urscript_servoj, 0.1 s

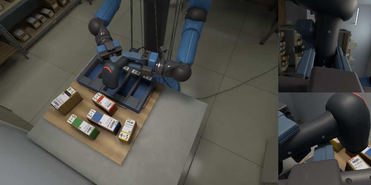R joints 2 -21 121 57 -46 -65, 479 -98 1059, 78 57 -26, 61 -79 11, 0. L joints -10 7 88 92 -88 -3, 442 -73 1092, -14 -99 4, -11 6 99, 36. Torso joints 788. Base. Camera 848 59 1604, -45 -10 -89, -15 99 -4
servoj([0.0404, -0.3640, 2.1082, 0.9928, -0.7953, -1.1424]) # right
rq_move(255) # right
servoj([-0.1722, 0.1164, 1.5284, 1.6120, -1.5358, -0.0484]) # left
rq_move(157) # left
set_torso([0.788])
set_base([0.000, 0.000, 0.0000])

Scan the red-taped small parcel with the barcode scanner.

servoj([0.0398, -0.3632, 2.1086, 0.9930, -0.7944, -1.1416]) # right
servoj([-0.1730, 0.1170, 1.5281, 1.6097, -1.5379, -0.0441]) # left
rq_move(255) # left
set_base([0.000, 0.000, 0.0002])
